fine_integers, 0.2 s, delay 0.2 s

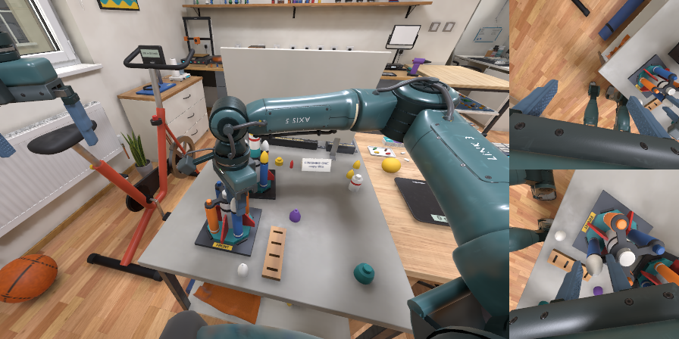R 417 -77 148, 1 1 -100, 97 25 1, 38. L 486 218 324, 0 0 -100, 0 -100 0, 110. Base. Camera 112 -26 488, 75 -24 -62, -30 -95 0
41720,-7671,14761,19219,24842,141,3776,48646,21766,32371,31416,13,-8,11000,0,0,0

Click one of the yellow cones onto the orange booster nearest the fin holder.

42421,-10379,20250,20143,24230,254,3776,48642,21774,32366,31416,20,-13,11000,-3,6,-1
